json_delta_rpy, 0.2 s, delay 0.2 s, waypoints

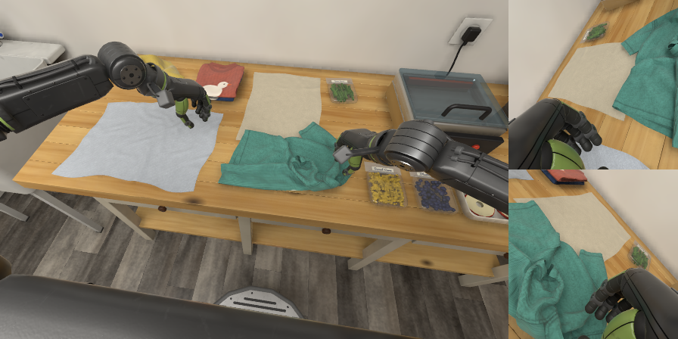R 468 -160 943, 0 -1 -100, 96 28 0, 27, tips 15 27 124, 21 69 125, 4 69 125, -13 71 122, -28 73 109. L 536 224 975, 0 -1 -100, -78 63 -1, 26, tips 15 -26 124, 21 -66 125, 4 -67 125, -12 -67 122, -28 -69 110. Base. Head 8 56. Camera 106 10 1427, 55 8 -83, 14 -99 0

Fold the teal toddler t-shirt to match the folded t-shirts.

{"right": {"position": {"x": -1.9, "y": 16.5, "z": -21.7}, "rotation": {"roll": 0.2, "pitch": -0.2, "yaw": -16.8}, "grip": 0.33, "thumb": {"thumb_x": -0.3, "thumb_y": -4.2, "thumb_z": 0.7}, "index": {"index_x": 0.0, "index_y": 2.0, "index_z": 0.4}, "middle": {"middle_x": 0.0, "middle_y": 0.9, "middle_z": 0.3}, "ring": {"ring_x": 0.0, "ring_y": 0.0, "ring_z": -0.1}, "little": {"little_x": 0.1, "little_y": 0.5, "little_z": 0.4}}, "left": {"position": {"x": -0.5, "y": -0.7, "z": -0.2}, "thumb": {"thumb_x": -0.2, "thumb_y": -0.2, "thumb_z": -0.1}, "index": {"index_x": 0.0, "index_y": 0.1, "index_z": 0.0}, "middle": {"middle_x": 0.0, "middle_y": 0.1, "middle_z": 0.0}, "ring": {"ring_x": -0.2, "ring_y": -0.4, "ring_z": -0.3}, "little": {"little_x": 0.0, "little_y": -0.2, "little_z": 0.0}}, "base": {"forward": 0.0, "left": -0.5, "turn_left": 0.0}, "head": {"pan": -0.1, "tilt": 0.0}}
